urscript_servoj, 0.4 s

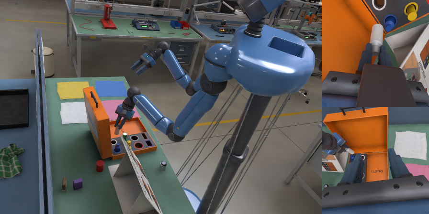R joints -3 26 107 44 -98 139, 609 -36 1251, 35 71 -62, 90 -44 1, 53. L joints -8 10 100 -18 -103 -77, 515 221 1018, 14 29 -95, -97 -15 -19, 18. Torso joints 843. Base. Camera -118 1185 1978, 32 -76 -56, -85 -49 18
servoj([-0.0485, 0.4607, 1.8621, 0.7704, -1.7120, 2.4315]) # right
rq_move(110) # right
servoj([-0.1439, 0.1679, 1.7517, -0.3182, -1.8059, -1.3391]) # left
rq_move(207) # left
set_torso([0.843])
set_base([0.000, 0.000, 0.0000])

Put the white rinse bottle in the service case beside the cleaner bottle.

servoj([-0.0483, 0.4607, 1.8615, 0.7712, -1.7118, 2.4312]) # right
servoj([-0.2224, 0.3188, 1.3456, -0.4015, -1.6941, -1.3992]) # left
rq_move(220) # left
